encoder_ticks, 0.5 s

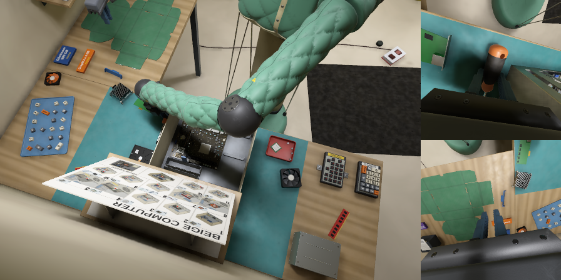R joints 100 98 -109 129 83 -83 -81, 478 -557 314, -1 1 -100, 92 40 -1, 14. L joints 80 -4 -122 85 88 -72 -69, 590 -208 27, -9 25 -96, -33 91 26, 32. Torso joints 912. Base. Camera 901 296 1138, -28 -22 -93, -60 80 -1
3181,3161,804,3521,2991,1098,1125,14,2960,2000,661,3012,3048,1229,1266,32,912,0,0,2048

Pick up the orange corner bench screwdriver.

3194,3052,823,3533,3110,1119,1625,47,2986,2116,785,3072,3114,1323,1368,22,912,0,0,2047
